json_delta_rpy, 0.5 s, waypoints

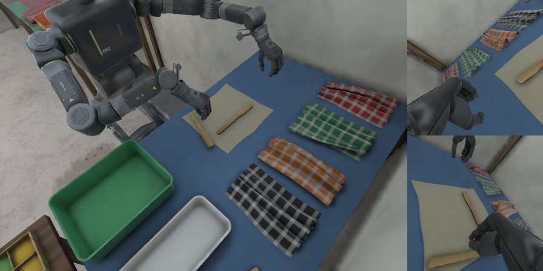R 506 57 63, 0 0 -100, 82 57 0, 0, tips 15 39 125, 21 52 126, 4 48 123, -12 50 121, -27 53 109. L 600 391 101, 0 0 -100, -99 14 0, 35, tips 15 -22 125, 21 -71 126, 4 -71 125, -12 -72 122, -27 -74 109. Base. Camera 999 -369 740, -48 39 -79, 74 66 -12

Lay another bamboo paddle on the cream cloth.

{"right": {"position": {"x": 0.0, "y": -0.3, "z": 0.0}, "grip": 0.73, "thumb": {"thumb_x": 0.6, "thumb_y": -51.3, "thumb_z": -2.1}, "index": {"index_x": -4.9, "index_y": 53.6, "index_z": -2.5}, "middle": {"middle_x": 1.5, "middle_y": -5.1, "middle_z": -47.9}, "ring": {"ring_x": 3.1, "ring_y": -11.1, "ring_z": -52.0}, "little": {"little_x": 6.5, "little_y": -14.0, "little_z": -48.6}}, "left": {"position": {"x": 0.0, "y": -0.1, "z": 0.1}, "thumb": {"thumb_x": 0.2, "thumb_y": 0.2, "thumb_z": 0.0}, "index": {"index_x": 0.0, "index_y": 0.7, "index_z": 0.0}, "middle": {"middle_x": 0.0, "middle_y": 0.8, "middle_z": 0.0}, "ring": {"ring_x": 0.0, "ring_y": -0.1, "ring_z": 0.0}, "little": {"little_x": 0.1, "little_y": 0.6, "little_z": 0.0}}}
